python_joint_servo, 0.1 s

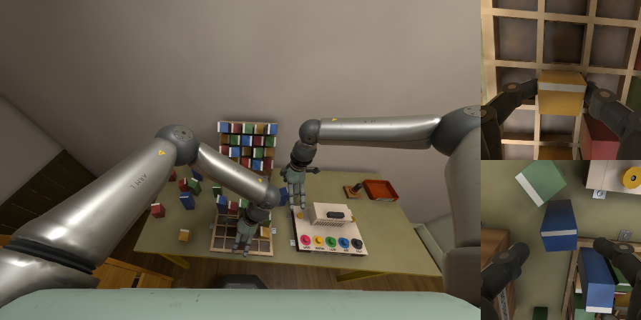R joints 97 37 -118 101 -66 0 -34, 514 -213 153, 0 0 -100, -99 -12 0, 60, tips 0 -39 145, 23 102 129, 0 38 146, -23 103 129. L joints 84 -10 -125 94 -70 -6 12, 360 -2 47, 2 24 -97, 100 -6 0, 34, tips 0 27 144, 23 -79 145, 0 -25 146, -23 -89 140. Torso joints 850. Base. Camera 134 -2 769, 66 0 -75, 1 -100 0
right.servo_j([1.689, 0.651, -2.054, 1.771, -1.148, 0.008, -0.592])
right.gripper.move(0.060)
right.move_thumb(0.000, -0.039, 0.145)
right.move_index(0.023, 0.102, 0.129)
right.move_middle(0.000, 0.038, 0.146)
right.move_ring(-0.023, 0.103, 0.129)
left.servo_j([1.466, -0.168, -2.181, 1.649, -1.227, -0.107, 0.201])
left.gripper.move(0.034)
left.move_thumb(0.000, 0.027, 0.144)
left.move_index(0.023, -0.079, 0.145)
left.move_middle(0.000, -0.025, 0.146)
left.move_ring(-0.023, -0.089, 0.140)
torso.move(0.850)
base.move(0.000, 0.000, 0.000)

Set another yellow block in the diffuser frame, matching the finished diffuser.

right.gripper.move(0.061)
right.move_thumb(0.000, -0.041, 0.145)
right.move_index(0.023, 0.102, 0.130)
left.servo_j([1.465, -0.167, -2.183, 1.648, -1.225, -0.109, 0.200])
left.gripper.move(0.019)
left.move_thumb(0.000, 0.009, 0.138)
left.move_index(0.023, -0.078, 0.145)
left.move_middle(0.000, 0.001, 0.136)
